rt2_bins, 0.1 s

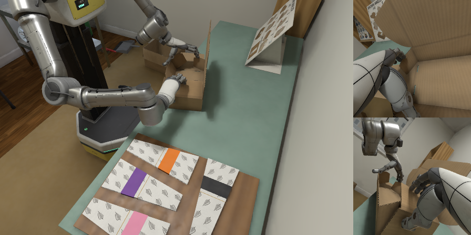R 639 -139 895, 2 67 -74, 1 74 67, 72, tips 11 5 134, 25 93 136, 6 93 135, -11 94 131. L 557 96 858, 16 -10 -98, -68 -73 -4, 104, tips 6 39 114, 23 -142 112, 6 -143 112, -11 -143 108. Base. Camera 947 -754 1525, -28 58 -76, 90 44 0

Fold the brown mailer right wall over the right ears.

0 129 127 129 134 127 128 85 128 128 128 128 128 128 128 128 128 128 128 128 128 128 128 128 128 128 0 128 128 128 129 128 128 128 128 128 128 128 128 128 128 128
